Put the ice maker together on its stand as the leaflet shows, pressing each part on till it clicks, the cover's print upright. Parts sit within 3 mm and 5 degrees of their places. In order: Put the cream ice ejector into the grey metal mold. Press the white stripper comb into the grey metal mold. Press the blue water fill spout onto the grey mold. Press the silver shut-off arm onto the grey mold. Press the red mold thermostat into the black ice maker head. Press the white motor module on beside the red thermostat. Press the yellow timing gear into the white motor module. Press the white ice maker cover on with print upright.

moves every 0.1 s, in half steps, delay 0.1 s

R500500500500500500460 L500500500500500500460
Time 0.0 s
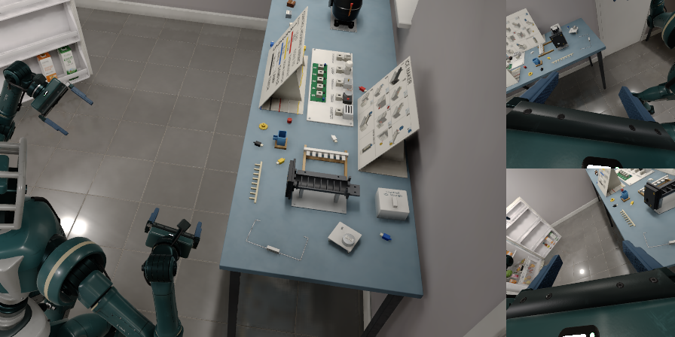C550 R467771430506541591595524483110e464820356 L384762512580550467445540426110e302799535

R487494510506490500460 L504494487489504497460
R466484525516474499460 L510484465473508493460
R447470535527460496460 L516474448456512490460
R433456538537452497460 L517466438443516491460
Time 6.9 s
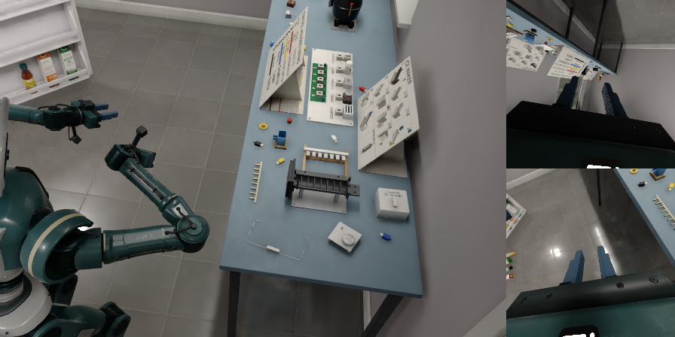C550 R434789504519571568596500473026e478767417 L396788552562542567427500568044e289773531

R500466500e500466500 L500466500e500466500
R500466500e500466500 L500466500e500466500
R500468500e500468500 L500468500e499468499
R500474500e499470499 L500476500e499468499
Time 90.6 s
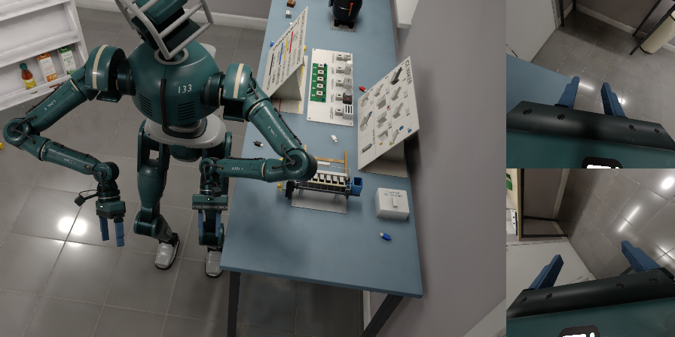C550 R414820438511571431441561553106e338773504 L489820448503562422400496492040e551755468

L626504508493442513500e574522570
L627502509494442514500
L626500511494442517500
L624502512493444518500
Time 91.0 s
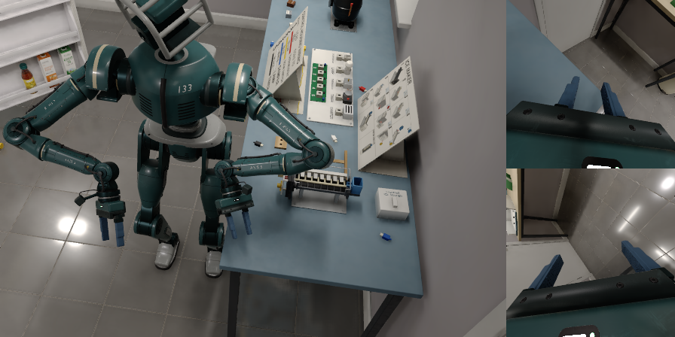C550 R414820438511571430441561553106e338772504 L516821449530560426413485452040e566758482

L623502514494444520500
L623500516496444521500
L620498519494446523500
L619498521493446524500
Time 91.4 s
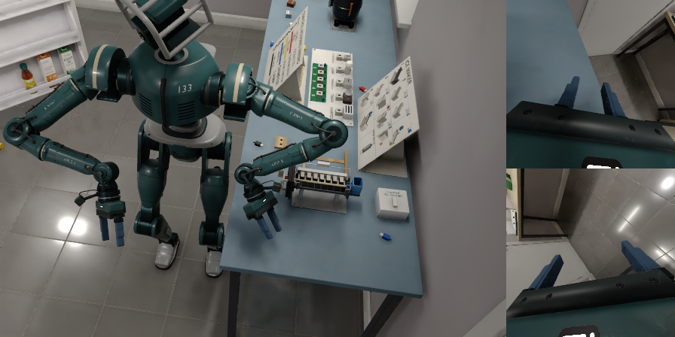C550 R414820438511571431441561553106e338772504 L541821452548564440442471423040e579753500

L619498523493448527500
L616498526491448528500
L616498529493448530500e513480605
L612496530493450530500e508488602
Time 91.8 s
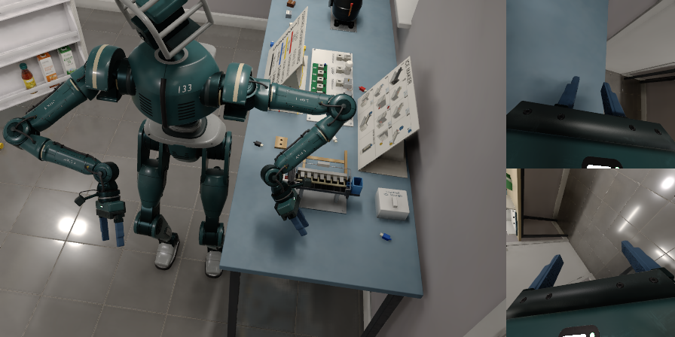C550 R414820438511571430441561553106e338773504 L569821458555573459487459410040e586746527

L610494532491452531500e501492598
L610492535490452532500e494494588
L607492538490452535500e490500581
L606492539490452535500e490504566
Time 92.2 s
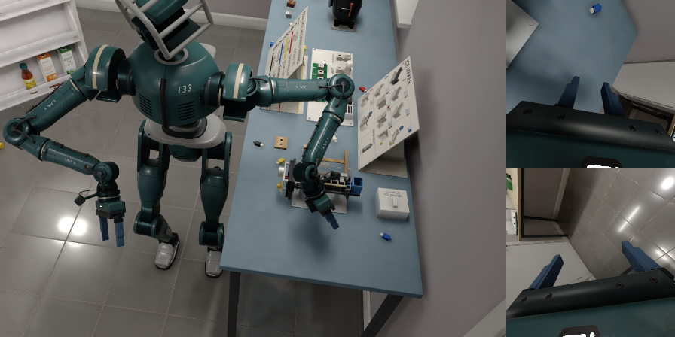C550 R414820438511571431441561553106e338772504 L592820464548583473530455416040e585745546

L603490542488454534500e488504556
L602488546487456535500e487508549
L597486547487456538500e488512540
L594486550487456538500e491514525
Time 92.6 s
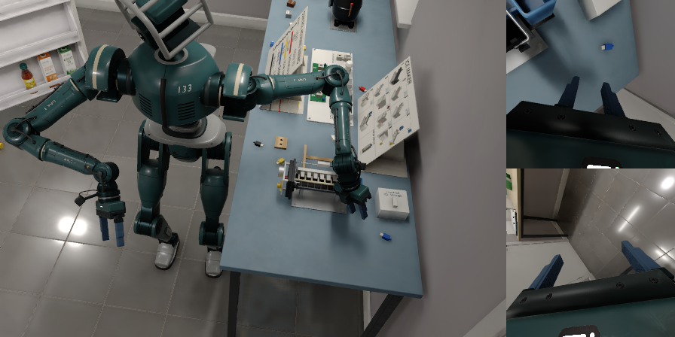C550 R414820438511571431441561553106e338772504 L614817473533592479566462435040e583747556

L587486552486458537500
L583486553484460535500
L577486553486464534500
L569486550486468531500
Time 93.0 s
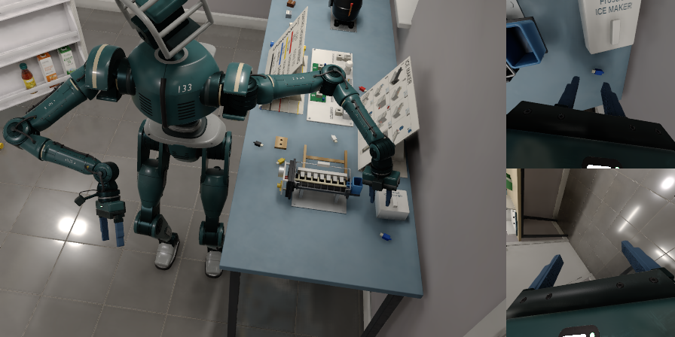C550 R414820438511571430441561553106e338772504 L629814483516596477588475459040e582749559

L559488548487470527500
L551492546490474524500
L541498538490478521500
L532504533491482517500
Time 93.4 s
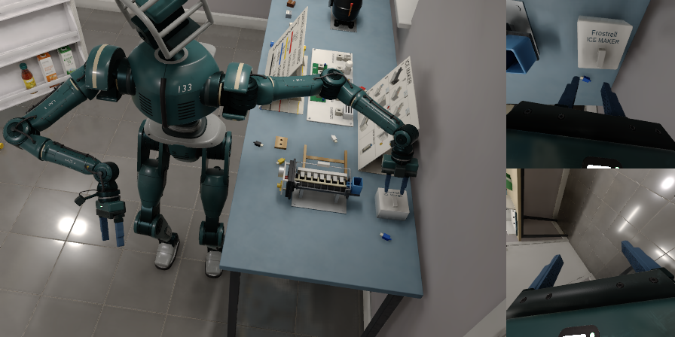C550 R414820438511571431441561553106e338772504 L642812493501595469598493481040e583752556

L524512527493484513500
L515514518494488511500
L508510509
L503504503
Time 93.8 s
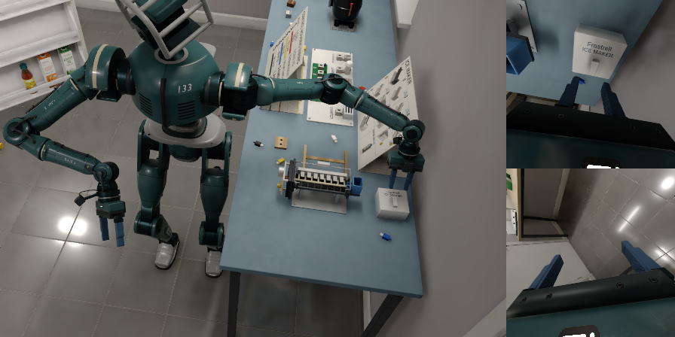C550 R414820438511571431441561553106e338772504 L646814497496594465599500490040e583754553

hold
L499500501500498500500
hold
hold
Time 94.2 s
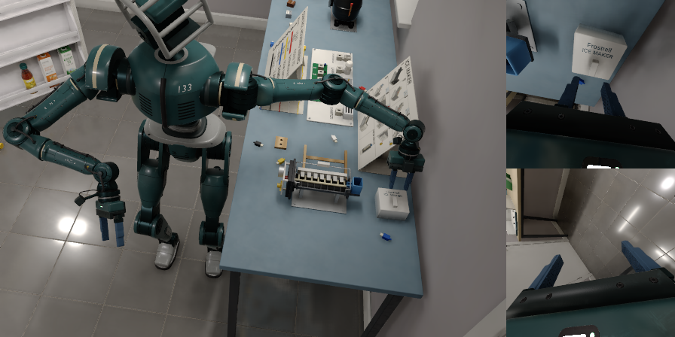C550 R414820438511571431441561553106e338772504 L646814497496594465600500490040e583754554

L506528497
L507554496
L506562494
L503552494
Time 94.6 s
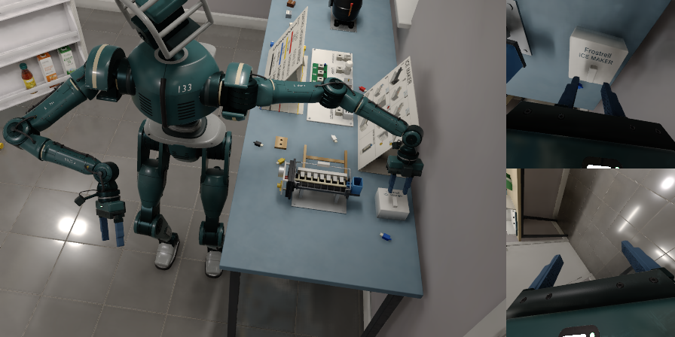C550 R414820438511571431441561553106e338772504 L647823496496594465600500490040e584757550

L501540499
L500530500
L500516500
hold
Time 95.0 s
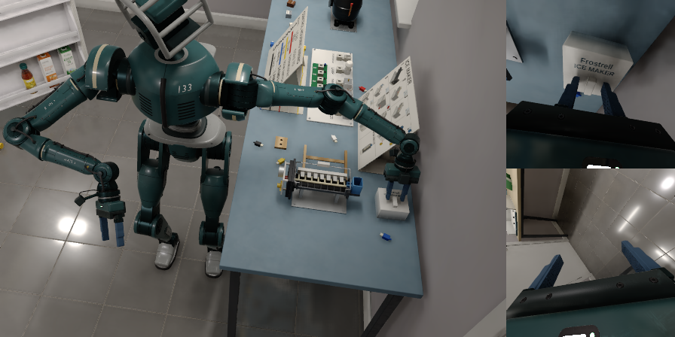C550 R414820438511571431441561553106e338772504 L647830496496594465600500490040e584760548

L500500500
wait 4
L499500501
hold
hold
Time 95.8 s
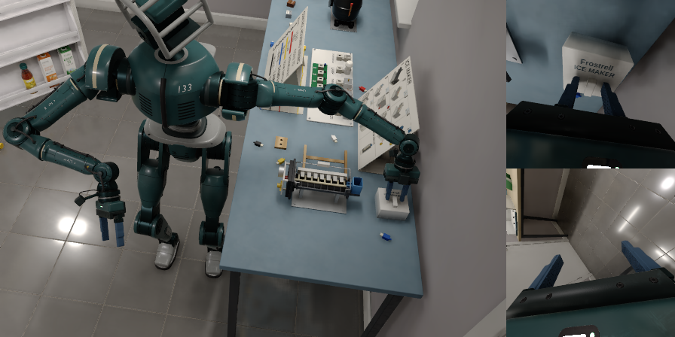C550 R414820438511571431441561553106e338772504 L647830496497594465600500490040e583760548

hold
L500500500500500500460
hold
hold
hold
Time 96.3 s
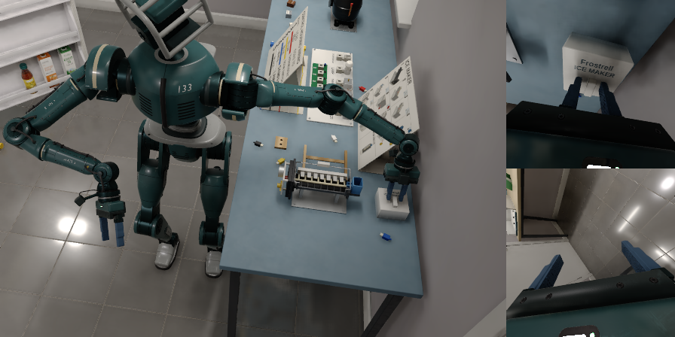C550 R414820438511571431441561553106e338772504 L647830496497594465600500490024e583760548

hold
hold
L500488500
L500466500
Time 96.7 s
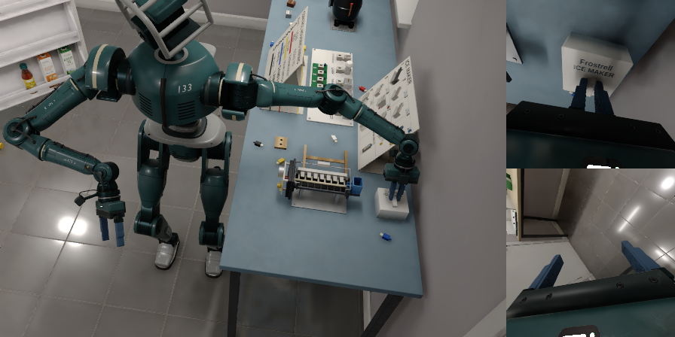C550 R414820438511571431441561553106e338772504 L647829496497594465600500490015e583760548

L499442496501498496500
L494426489504496490500
L490416476506494486500
L483412460504492484500
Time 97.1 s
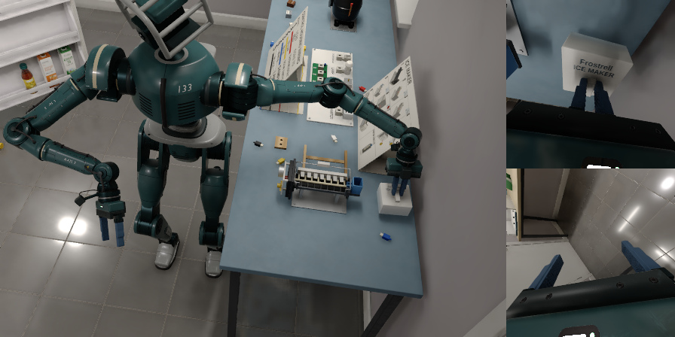C550 R414820438511571430441561553106e338772504 L647819495500594467600497492015e583755553

L475412449504492482500e498470518
L469414440506492480500
L465416436506492480500
L464418432504490482500
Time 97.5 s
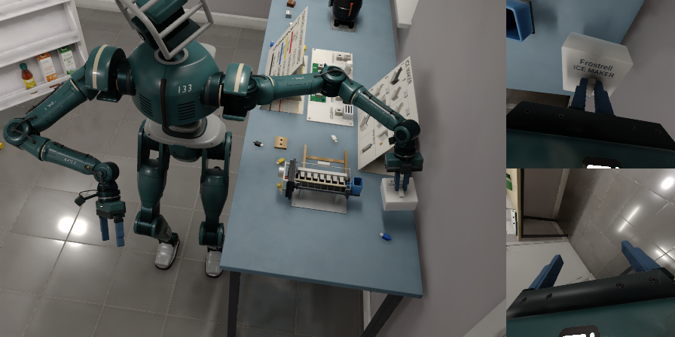C550 R414820438511571431441561553106e338773504 L641799484517594472598482498015e583746557

L464424432504490482500
L467430435506492483500
L468436442504494484500
L472444449503494486500
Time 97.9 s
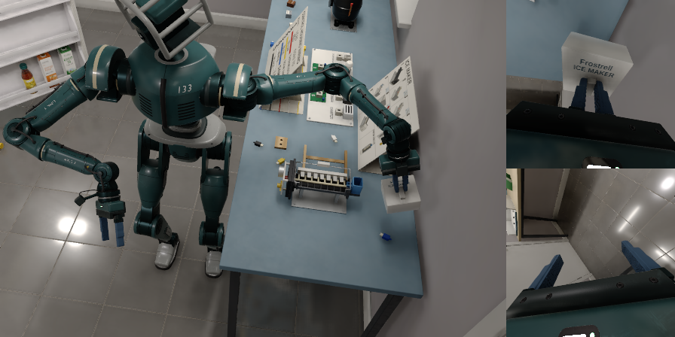C550 R414820438511571430441561553106e338772504 L633783470531592477595469503015e585742550

L480460463501496490500
L492482483501498496500
hold
L500500500
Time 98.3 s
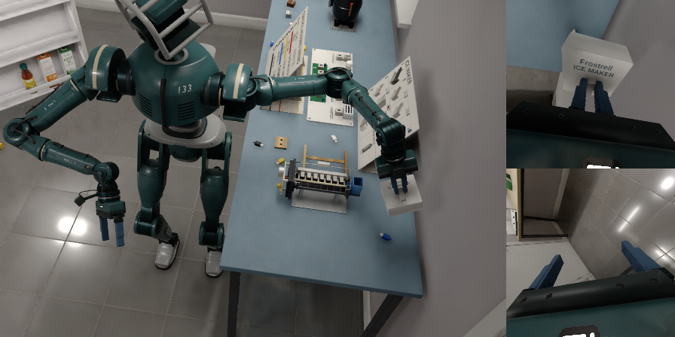C550 R414820438511571431441561553106e338773504 L630777464537591479593464505015e585741546

hold
B499499500
B496496500
B491492500
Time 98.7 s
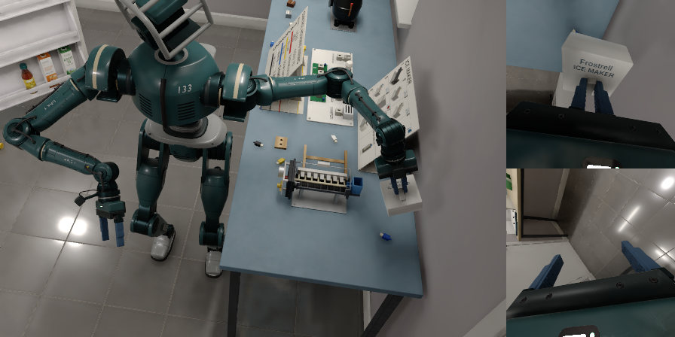C550 R414820438511571431441561553106e338773505 L630777465536591479593464505015e585741547

B485488500
B480483500
L500498503 B475479500
B471476500
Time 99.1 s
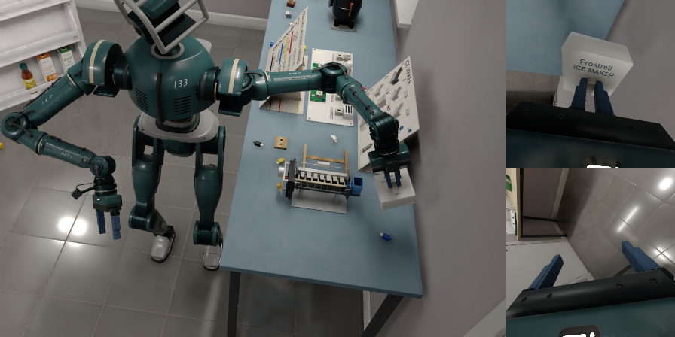C550 R409820445511571431441561553106e334772510 L625777472536591479593464505015e581741552

B467473500
B464470500
B461467500
B458465500
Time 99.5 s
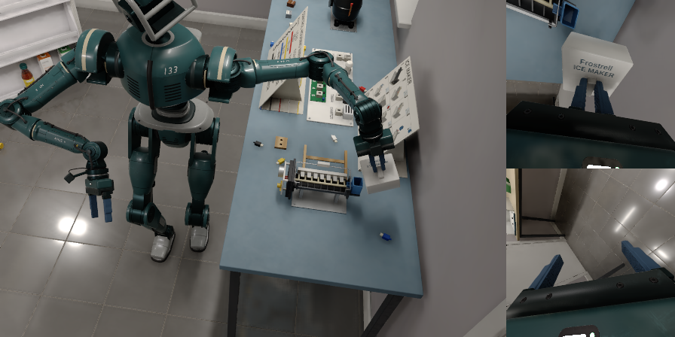C550 R398820463511571431441561553106e322772530 L614777490537591479593464505015e569741572

B456463500
B454461499
B453460499
B453460500
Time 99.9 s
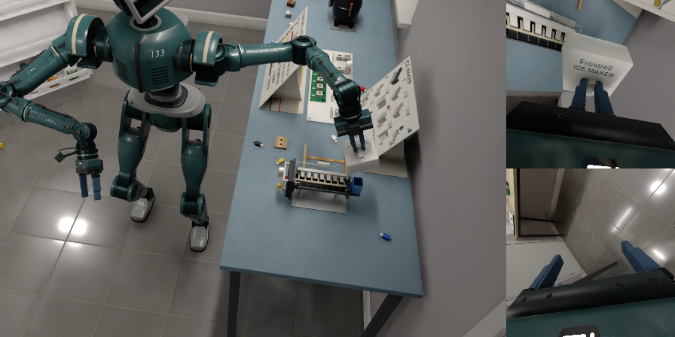C550 R384820485511571430441561553106e309773551 L601777511536591479593464505015e556741593

B453461500
B454461500
B455462500
B457464500
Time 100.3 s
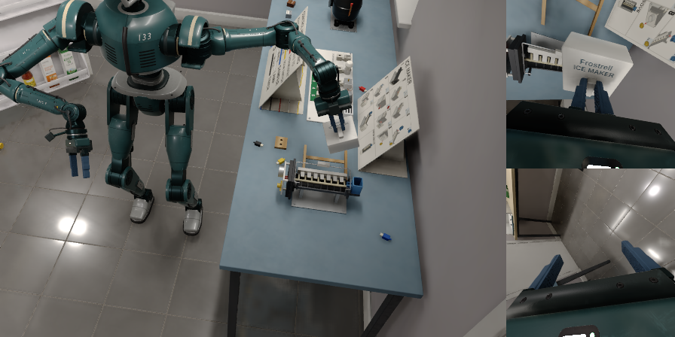C550 R371820506511571430441561553106e296773573 L587777533537591479593464505015e543741614

B459466500
B462468500
B466471500
B470475500
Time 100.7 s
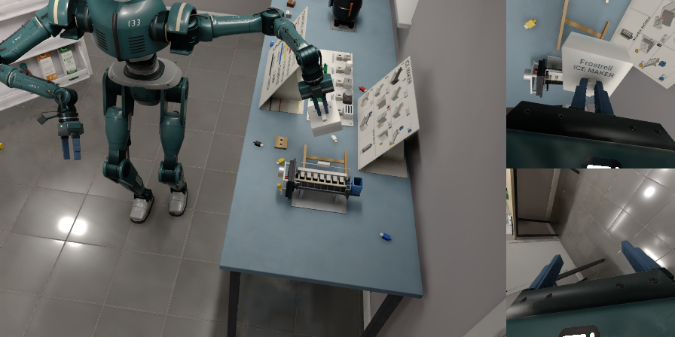C550 R360820524511571430441561553106e285773591 L576776551537591479593464505015e532741632

B474478500
B478482500
B482485500
B488490500
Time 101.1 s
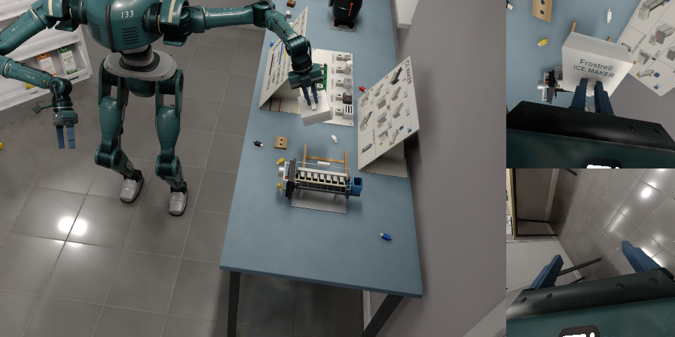C550 R353820535511571430441561553106e278773601 L570776561537591479593464505015e525741643

B493494500
hold
hold
hold
